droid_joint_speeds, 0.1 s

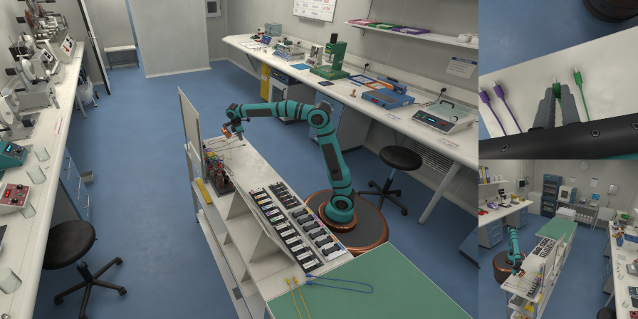R joints 46 20 83 -9 86 -44, 564 -567 45, -23 0 -97, 0 100 0, 10. Camera 1104 882 981, -28 -76 -59, -94 35 -1

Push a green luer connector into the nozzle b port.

[0.04, -0.04, -0.11, 0.73, -0.55, -0.23, 1.00]
